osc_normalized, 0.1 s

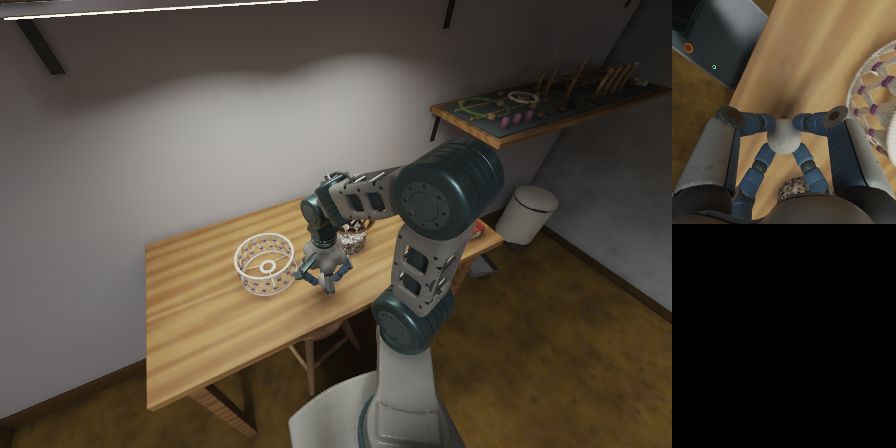R 431 34 62, 0 0 -100, 100 -9 0, 38, tips 0 -28 157, 28 0 157, 0 29 157, -29 0 156. Base. Head -18 45. Camera 17 138 698, 67 -22 -71, -31 -95 0

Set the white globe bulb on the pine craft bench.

[0.000, 0.000, 0.000, 0.000, 0.000, 0.000, 0.70, 0.000, -0.094, 0.035, 0.131, 0.000, 0.059, 0.000, 0.137, 0.065, -0.127, 0.000, 0.059, 0.000, 0.000, 0.000, 0.000, 0.000]
